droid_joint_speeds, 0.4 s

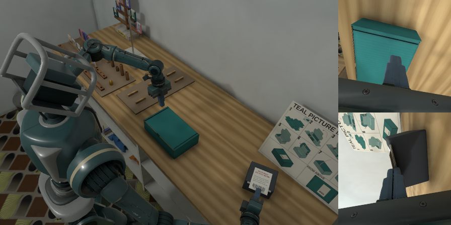R joints 19 33 36 58 91 -69 -173, 546 -542 932, 91 38 -17, -15 -7 -99, 0. L joints 102 22 -108 81 109 -70 -37, 522 61 996, 0 -18 -98, 100 -2 0, 0. Torso joints 428. Base. Camera -51 -691 1941, 43 53 -73, 77 -64 0

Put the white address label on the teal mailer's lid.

[-0.16, 0.12, 0.00, 0.26, 0.10, 0.00, 0.24, 1.00, 0.00, 0.00, 0.00, 0.00, 0.00, 0.00, 0.00, 1.00, 0.001, 0.000, 0.000, 0.000]
